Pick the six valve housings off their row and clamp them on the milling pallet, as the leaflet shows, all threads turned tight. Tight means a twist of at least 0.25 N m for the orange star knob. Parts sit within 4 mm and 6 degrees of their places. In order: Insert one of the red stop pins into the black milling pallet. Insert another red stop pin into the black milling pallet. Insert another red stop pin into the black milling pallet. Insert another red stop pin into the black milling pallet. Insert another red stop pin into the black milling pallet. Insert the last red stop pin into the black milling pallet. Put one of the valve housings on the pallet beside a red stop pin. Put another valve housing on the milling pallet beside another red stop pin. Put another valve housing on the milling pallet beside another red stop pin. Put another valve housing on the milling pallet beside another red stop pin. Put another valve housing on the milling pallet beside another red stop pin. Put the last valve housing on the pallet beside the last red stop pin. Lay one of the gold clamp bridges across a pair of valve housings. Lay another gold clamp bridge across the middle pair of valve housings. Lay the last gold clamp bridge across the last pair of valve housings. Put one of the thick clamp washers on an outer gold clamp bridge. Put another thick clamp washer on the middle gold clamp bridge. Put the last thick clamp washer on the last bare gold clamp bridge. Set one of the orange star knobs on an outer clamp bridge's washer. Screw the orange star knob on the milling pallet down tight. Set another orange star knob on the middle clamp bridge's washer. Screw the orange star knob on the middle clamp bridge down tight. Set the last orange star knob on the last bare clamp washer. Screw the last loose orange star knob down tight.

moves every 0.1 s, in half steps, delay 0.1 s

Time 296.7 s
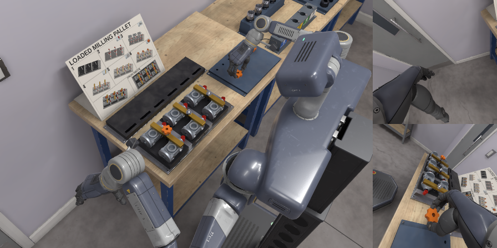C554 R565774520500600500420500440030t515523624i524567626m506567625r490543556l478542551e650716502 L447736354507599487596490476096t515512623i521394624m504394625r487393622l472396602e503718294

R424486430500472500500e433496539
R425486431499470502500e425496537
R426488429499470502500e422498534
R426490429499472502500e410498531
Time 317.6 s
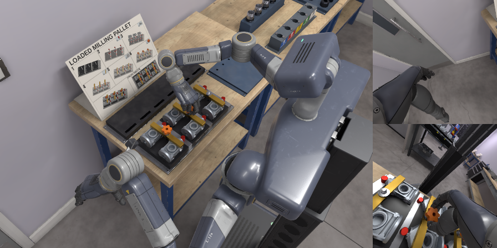C554 R512778473500600501565501424029t515525624i524569626m506569626r490541563l479539557e566723505 L447736354507599487596490475096t515512623i521394624m504394625r487393622l472396602e503719294

R503498499500610500500e599520538
R502498501500610500500r500500497l500500498e604514532
R502500501499610502500r500501497l500500498e604506526
R502500501499610502500
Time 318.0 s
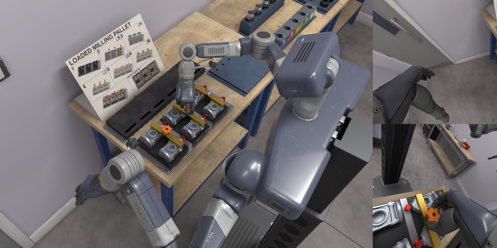C554 R512778473501600501488501401029t515525624i524568626m506568626r490540560l479540554e586726513 L447736354507599487596490476096t515512623i521394624m504394625r487393622l472396602e503718294

R504498502499600502500e578484512
R502500501499586502500t502522494r500501498l500501499
R502500501502578501500
R504500502502576501500
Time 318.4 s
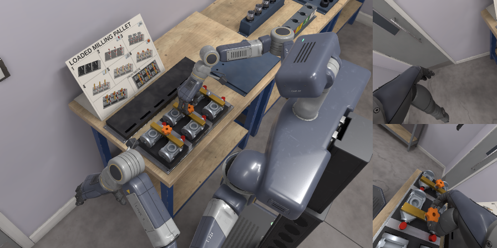C554 R512778473500600500424500435029t515524624i524568626m506568626r490541558l479540552e604723516 L447736354507599487596490476096t515512623i521394624m504394625r487393622l472396602e503719294

R504500502500574500500r499501499l500501499e504474502
R504500502498572499500
R502500501500574500500
R502500501500578500500
